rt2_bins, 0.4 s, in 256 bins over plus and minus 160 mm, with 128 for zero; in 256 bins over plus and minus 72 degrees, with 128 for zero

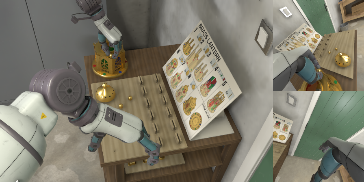R 492 -488 428, 0 -1 -100, 90 -44 0, 119, tips 21 -14 152, 30 130 154, 6 130 155. L 636 158 139, 0 0 -100, -65 76 0, 3, tips 22 -42 152, 24 -75 155, 9 -55 79. Base. Camera 382 -878 1109, 22 62 -75, 95 -32 2

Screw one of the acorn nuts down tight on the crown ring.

0 128 128 128 128 128 128 0 128 128 128 128 128 128 128 128 128 129 128 128 128 128 113 255 128 128 128 128 128 128 128 128 128 128 128 128
